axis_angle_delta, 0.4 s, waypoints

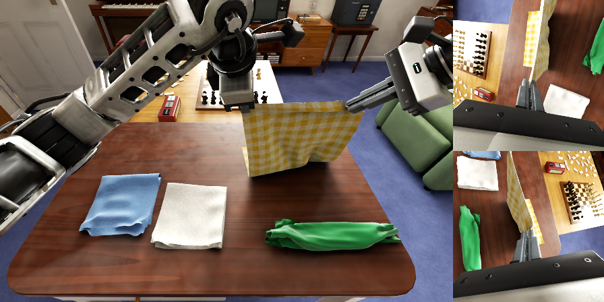R 475 -260 1046, 36 50 -79, 91 0 41, 2. L 472 -37 1047, 40 -21 -89, -91 0 -41, 2. Base. Head 0 46. Camera 121 0 1279, 70 0 -72, 0 -100 0

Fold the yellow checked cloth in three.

right position: -3.9 -0.1 -3.8; rotation: -0.09 1.00 -0.01 3.1; gripper: 0.3
left position: -3.8 0.1 -3.8; rotation: -0.04 1.00 -0.01 3.1; gripper: 0.4
base: 0.0 0.0 0.0
